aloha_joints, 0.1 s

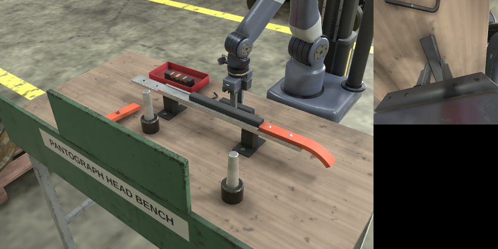R joints 18 21 113 0 47 72, 368 -98 24, -1 0 -100, -100 -1 1, 26. Torso joints 443. Base. Camera 1292 498 744, -60 -54 -59, -64 76 -5
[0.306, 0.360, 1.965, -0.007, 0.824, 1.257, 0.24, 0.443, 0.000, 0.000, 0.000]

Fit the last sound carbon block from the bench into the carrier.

[0.308, 0.354, 1.961, -0.007, 0.833, 1.254, 0.00, 0.443, 0.000, 0.000, 0.000]
